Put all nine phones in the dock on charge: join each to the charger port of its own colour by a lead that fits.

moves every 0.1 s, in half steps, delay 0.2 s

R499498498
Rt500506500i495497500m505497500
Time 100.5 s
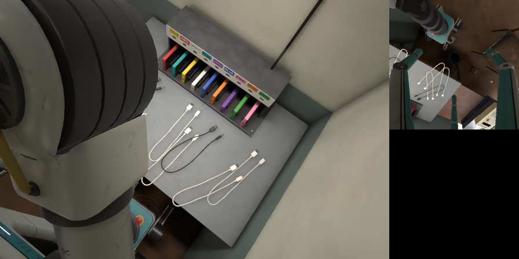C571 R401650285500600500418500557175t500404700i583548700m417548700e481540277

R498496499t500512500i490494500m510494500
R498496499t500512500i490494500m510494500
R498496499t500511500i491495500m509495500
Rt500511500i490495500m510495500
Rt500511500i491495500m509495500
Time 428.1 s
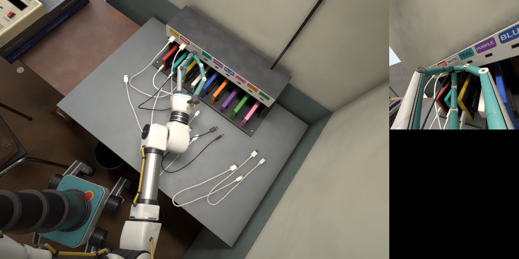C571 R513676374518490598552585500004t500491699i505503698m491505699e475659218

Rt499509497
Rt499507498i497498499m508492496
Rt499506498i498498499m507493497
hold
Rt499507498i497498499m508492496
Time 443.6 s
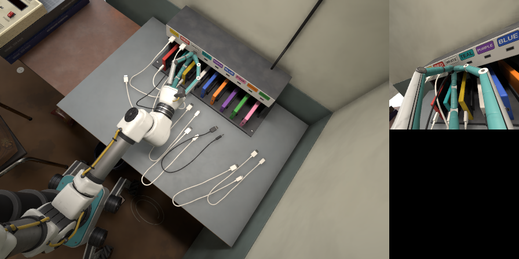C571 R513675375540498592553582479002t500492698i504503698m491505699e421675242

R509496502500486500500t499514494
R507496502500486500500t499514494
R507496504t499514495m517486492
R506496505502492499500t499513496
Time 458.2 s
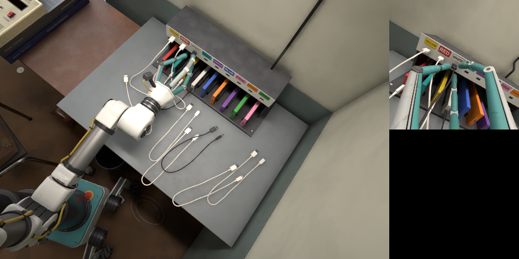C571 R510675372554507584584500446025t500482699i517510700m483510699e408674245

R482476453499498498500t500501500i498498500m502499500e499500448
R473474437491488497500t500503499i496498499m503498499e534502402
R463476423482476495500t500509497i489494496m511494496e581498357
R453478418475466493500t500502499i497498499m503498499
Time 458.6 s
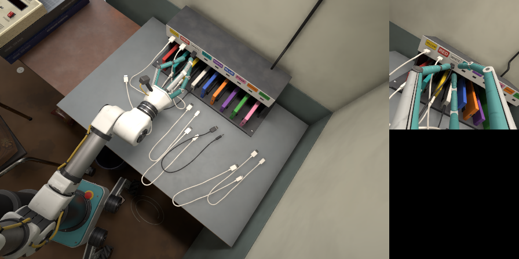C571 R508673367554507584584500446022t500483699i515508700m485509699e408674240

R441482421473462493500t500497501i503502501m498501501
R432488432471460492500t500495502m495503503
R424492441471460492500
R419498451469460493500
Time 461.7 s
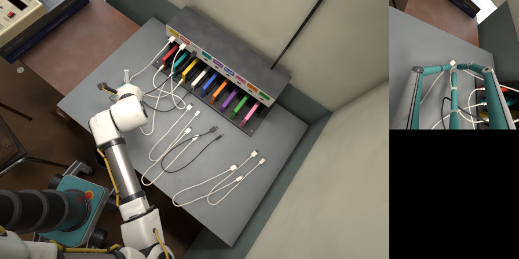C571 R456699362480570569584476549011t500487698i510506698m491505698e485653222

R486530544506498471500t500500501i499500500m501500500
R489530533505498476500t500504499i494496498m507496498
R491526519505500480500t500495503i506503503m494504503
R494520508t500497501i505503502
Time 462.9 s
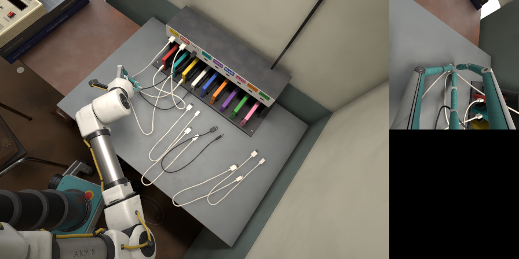C571 R452707370494570571577458548011t500489698i511507699m489506699e474662230

R484500496
R489490497t500500499m499500500
R493482496t500499499i503501500m497501500
R498476486498500509500m497501500
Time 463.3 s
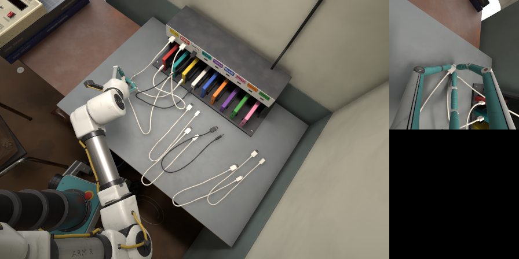C571 R450707369494570571577458548015t500485700i511507699m489507700e472663230

R503472474497500518500i502501500
R508468456493500527500
R511462445493500533500e569446451
R509464447495500533500
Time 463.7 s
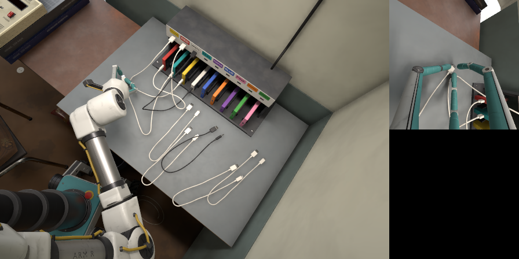C571 R450704367490571570579463549019t500484699i514508699m486508700e474662228

R506470457496500528500
R502482472
hold
hold
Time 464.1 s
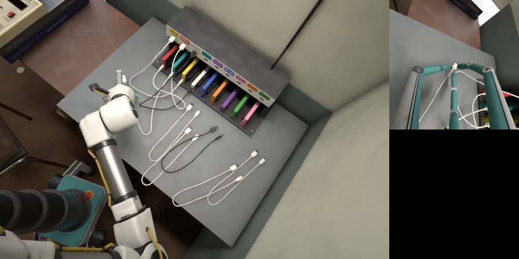C571 R451698359477569568585479549019t500484699i514508699m486508700e484653220

hold
hold
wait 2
R499500511500496500500t500501500i499500500m502499500
R500504523500494500500t500505499i494497498m507496498
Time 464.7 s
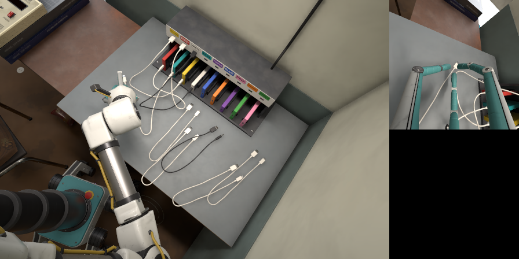C571 R450698358476569568585481549019t500484699i514508699m486508700e484653220

R505510538500490500500t500502500i499499500m502499500
R506516548500488500500t500502499i498499499m503498499
R506524550500486500500t500505498i493496498m507496497
R505532546500486500500t500500501i500500501m498501501
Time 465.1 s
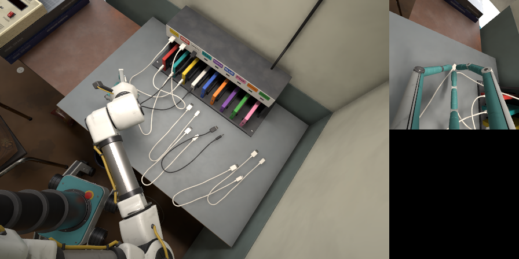C571 R451700363473569567583481553012t500487699i511506699m490506699e486652225

R503534532500488500500
R501532518500490500500m495503502
R498526507t500499500
R498518501
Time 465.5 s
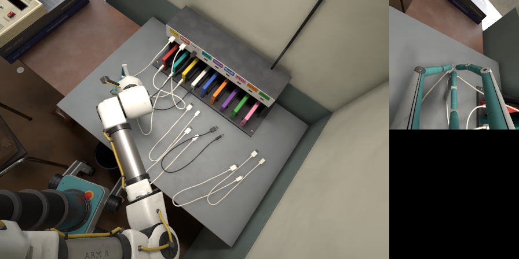C571 R452704369469569565579481558012t500487700i510506699m489506700e488652231

R498510499
hold
hold
hold
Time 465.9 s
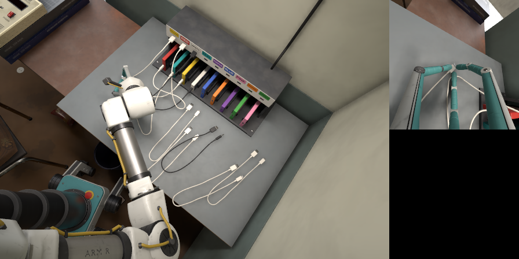C571 R452707369467569564578481560013t500487699i511506699m489507699e488652232

R496500499499500498500t500496500i503502500m497502500
R494500500500500494500m496502500
R491500498502500491500t500495501
R489500497503500491500m496502501
R488502495507500488500
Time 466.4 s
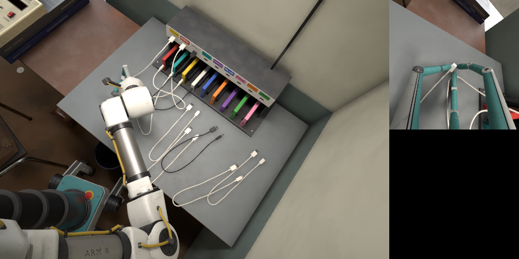C571 R451708370469570565577479560018t500484699i514508699m488507699e487652232

R488504493513502486500m496501501
R490504493516502485500
R491506492519502486500m497500501
R491506490524502491500t500501500
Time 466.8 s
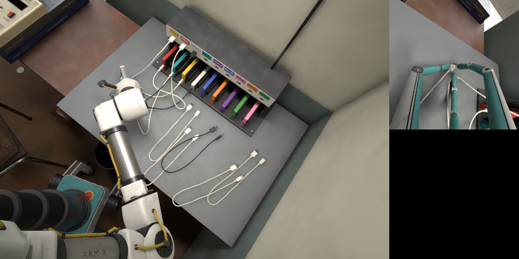C571 R450708369474568568576471558021t500482700i514508699m486510699e484655230

R490508486526500495500t500502500m497498501
R490508488520500498500
hold
Rm497495501
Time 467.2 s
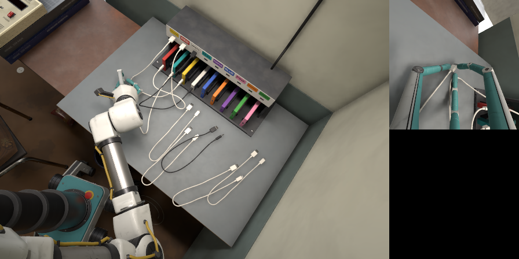C571 R450708368477560576575460554020t500484700i514508699m486512700e479658223

Rt500503500i498499500m500494500
Rt500505500i496497500m503494500
Rt500506500m504494499
Rt500506500i496498500m504494500
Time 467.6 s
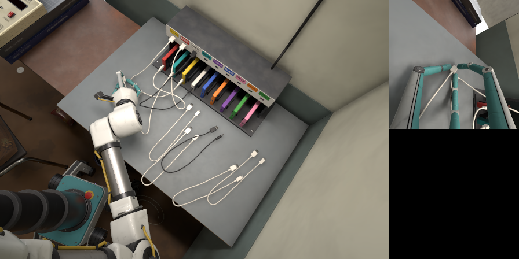C571 R450708368477559578575459553016t500487700i512507699m487511700e477658222

Rt500506500i499500500m503494500
Rt500504498i494497498m504494498
Rt500509497i488494496m510490496
Rt500509496i486493495m512489494
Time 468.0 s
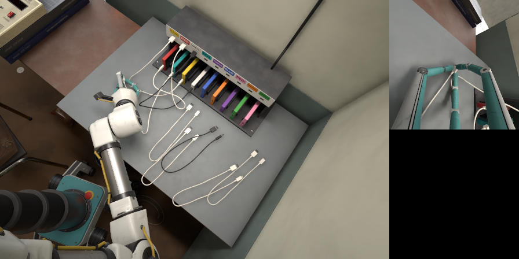C571 R450708368477559578575459553010t500492700i511506700m490510701e477658222

Rm511490495
R498500499
R499498498
hold
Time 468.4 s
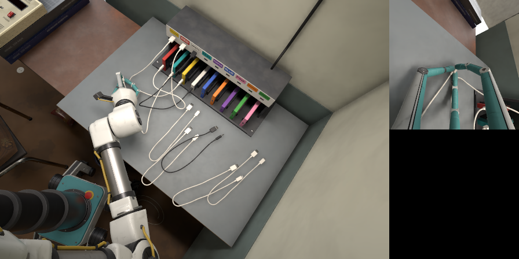C571 R449708368477558578575459553006t500494699i510503699m491508700e477658222

R499498498
hold
hold
hold
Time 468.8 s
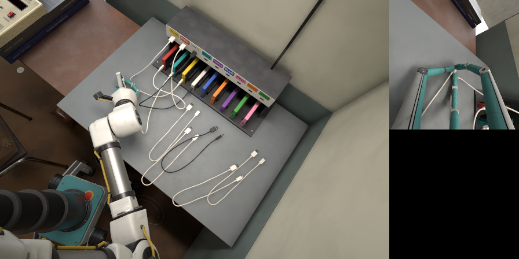C571 R449708368477559578575459553005t500494699i509503699m491508700e477658222

R498498499
R498494499
R498490499
R499484498
R498478499t500505499i494499499m508493497
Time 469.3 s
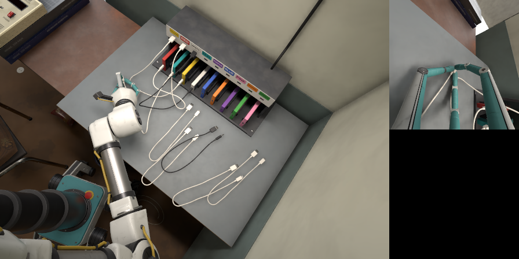C571 R449708368477559578575460553004t500494699i508502699m491508700e478658222

R498472499
R496472501i494499498
R498476501t500506498
R498482499
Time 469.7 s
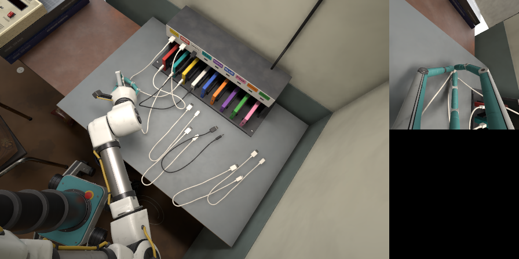C571 R449705368477559578575460553005t500494699i508502699m491508700e478658222

R498488499
hold
hold
hold
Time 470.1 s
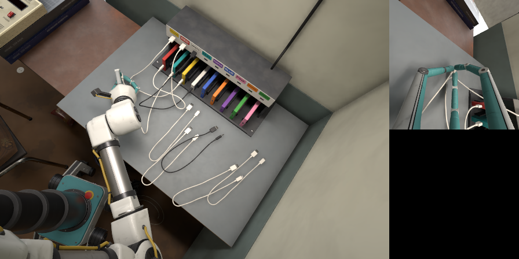C571 R449702368477559578575460553004t500494699i508502699m491508700e479657222

hold
hold
Ri495498498m508492496
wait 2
R504476478503508512500t500507497i494498498m509492496
R510454457507516525500m509491496
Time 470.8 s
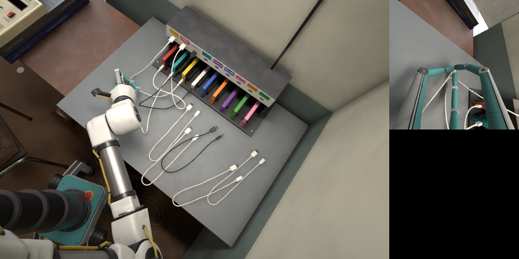C571 R449702368477559578575460553004t500494699i508502699m491508700e479657222

R518438441510522533500
R523432435513526536500
R529434437513526538500
R534438440513526538500
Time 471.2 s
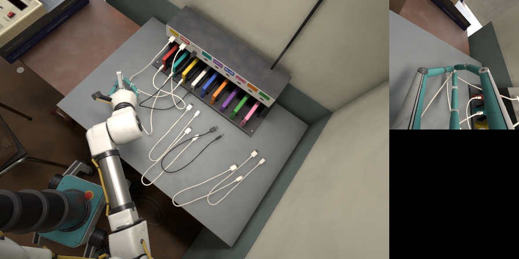C571 R451696362477553582583468545004t500494699i508502699m491508700e478656214

R539442443513526538500
R544446445513526538500
R547450449513526538500
R552456451513528538500t500506498i491497497m509492496
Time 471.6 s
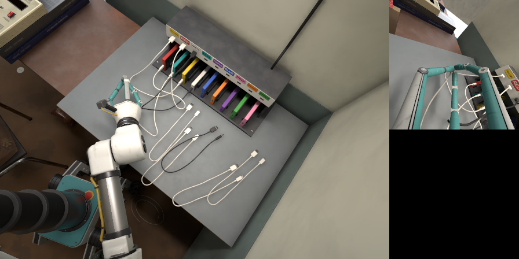C571 R458684352479541589595486529004t500494699i508502699m491508700e473651196

R556460456513528538500
R558464462513528538500
R561466467513526538500
R565470473513526538500
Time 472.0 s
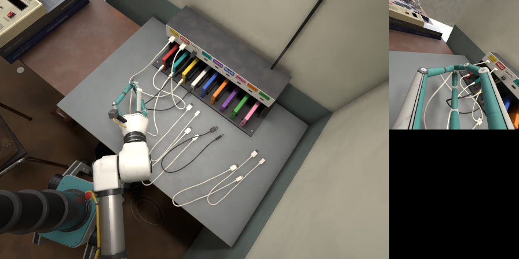C571 R466678345484532594599503516004t500494699i507502699m491508700e469649188

R567476480513526538500
R569480486511526538500
R569484494511528538500
R571486502511528538500
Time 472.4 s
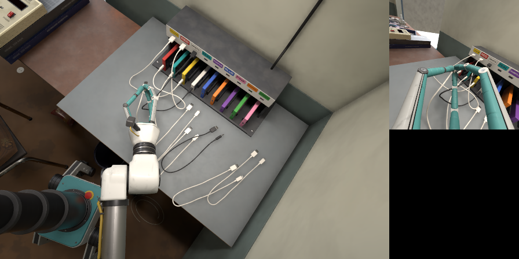C571 R478673341493521598597525501004t500494699i507502699m491508700e464646182

R572490510513528538500
R573492516513528538500
R572496525513526538500
R572500533511526538500
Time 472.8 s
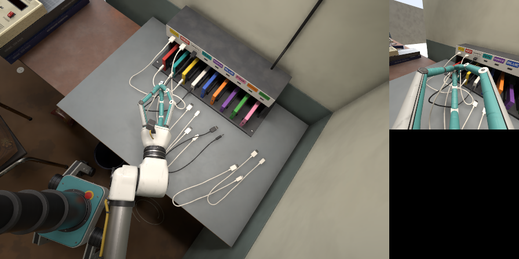C571 R491670342505514599589545490004t500494699i507502699m491508700e458651184

R571504544511526538500
R572508554511528538500e449568590
R571514565511528538500e445570610
R569514571513526536500e443566625
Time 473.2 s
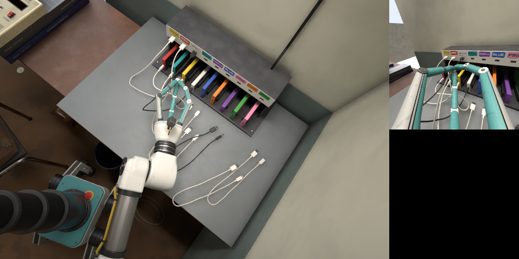C571 R502670347515509598577562483004t500494699i507502699m491508700e453658191

R559516574512524532500e445558627
R549514569508520529500e455544617
R537512556506516521500e468532597
R529508543505512515500e476520576
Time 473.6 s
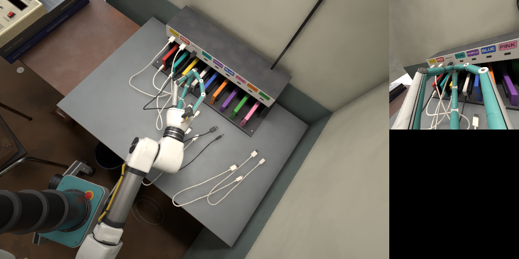C571 R514673357527506596561576478004t500494699i507502699m491508700e444669209

R519506530503508512500e485512555
R513502521502506508500e490508538
Re497504524
hold
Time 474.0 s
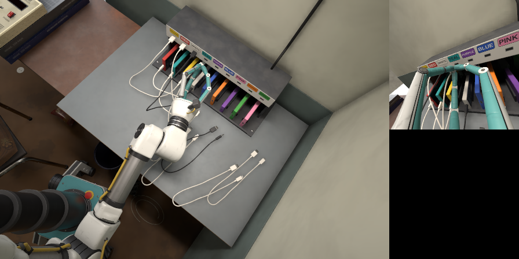C571 R520675364532506595552582477004t500494699i507502699m491508700e440673223

hold
hold
hold
hold
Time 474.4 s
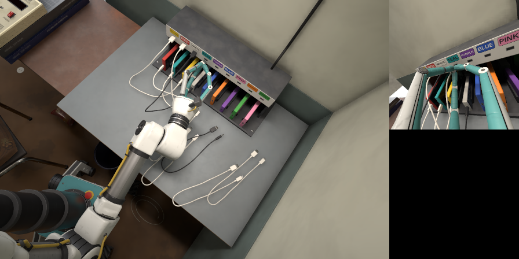C571 R521675365533507594551583477004t500494699i507502699m491508700e438673226

hold
hold
hold
R498498499
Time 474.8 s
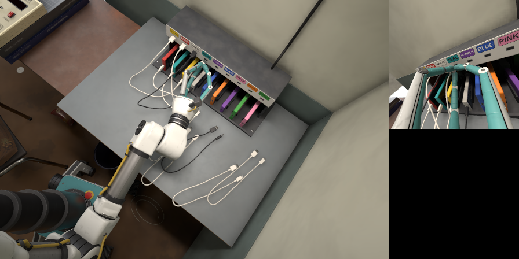C571 R521675365533507594551583477004t500494699i507502699m491508700e438674226

hold
R498496501
R499494502500502500500
hold
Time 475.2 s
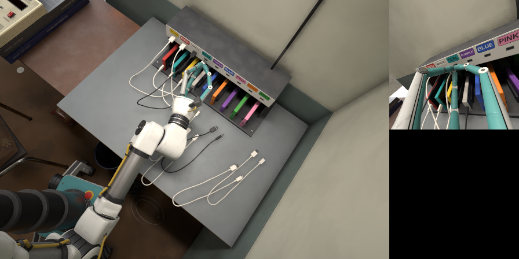C571 R521675365533507594551583477004t500494699i507502699m491508700e438674226

R499494502
hold
R498496501
hold
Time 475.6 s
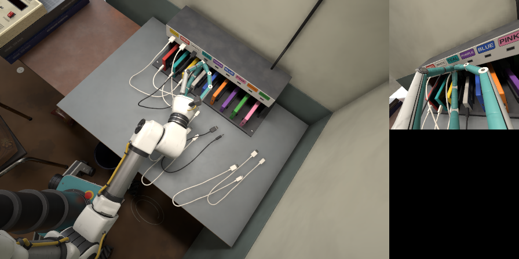C571 R521675366534507594550583476004t500494699i507502699m491508700e437674227

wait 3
R498496501
R499496502500502500500
R499498502
R499498504500500500500
R499498502500498500500
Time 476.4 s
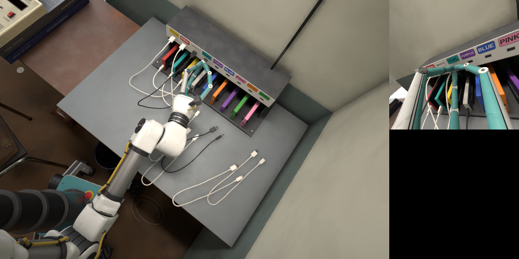C571 R521675366534507594550583476004t500494699i507502699m491508700e437674228

R501496502500494500500
R501496502500494500500
R502496501500494500500
hold
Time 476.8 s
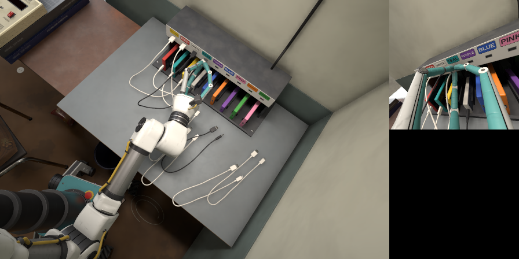C571 R521675367533507594550583476004t500494699i507502699m490508700e440674227

Rt500507498i491497497m511492496
Rt500508497i490496496m512491495
Rt500509496i488496495m513491494
hold
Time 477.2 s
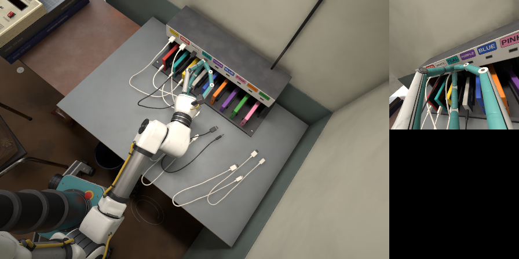C571 R522675367531507595551583478004t500494699i507502699m490507700e442673226

Rt500509497
hold
hold
R499496502500496500500t500513495i483493493m519487492
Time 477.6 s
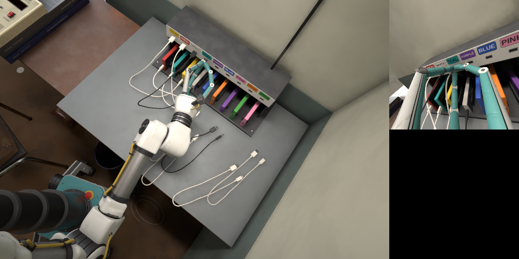C571 R522675367531507595551583478003t500494699i507502699m490507699e442673226

R501496502500492500500t500515494i481491492m520486491
R505498503500488500500m521486491
R507498502500484500500
R507498502500484500500
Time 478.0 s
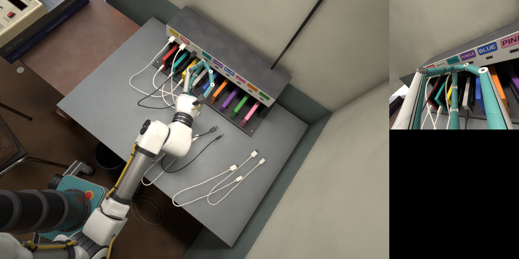C571 R522674367529507596551583479003t500495699i507501699m491507699e444672225

R507498504500486500500
R507496504500490500500
R506496507
R504496507499496498500
